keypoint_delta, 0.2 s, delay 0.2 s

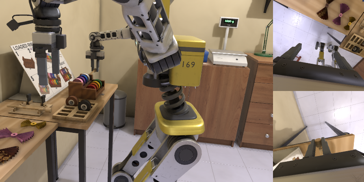R -245 386 1553, 0 100 1, 99 0 -13, 20. L -232 189 671, 0 100 0, -4 0 100, 110. Base. Camera 458, 2 31 95, 100 -6 0

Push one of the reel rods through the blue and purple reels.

R491500431520500496480500502 L500500500 B500500500
